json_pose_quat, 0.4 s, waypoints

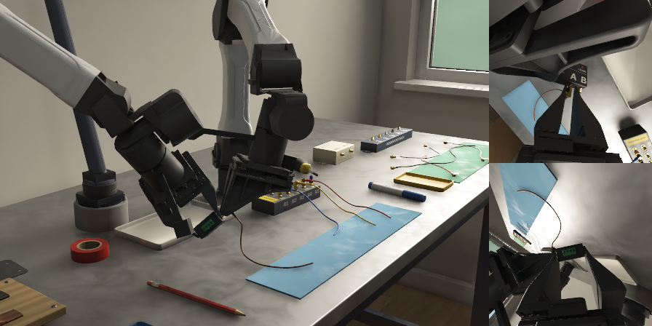R 275 12 69, -5 67 -74, -45 -68 -59, 45. L 268 64 79, -9 -28 -96, -77 62 -11, 14. Camera 920 -606 417, -65 71 -27, 74 67 0
{"right": {"position": [0.275, 0.012, 0.069], "rotation": [0.347, -0.909, 0.204, 0.107], "gripper": 0.045}, "left": {"position": [0.268, 0.064, 0.079], "rotation": [0.100, 0.419, -0.896, 0.111], "gripper": 0.014}}

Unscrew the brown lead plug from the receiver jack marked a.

{"right": {"gripper": 0.035}, "left": {"position": [0.267, 0.068, 0.078], "rotation": [-0.047, 0.109, -0.932, 0.342]}}
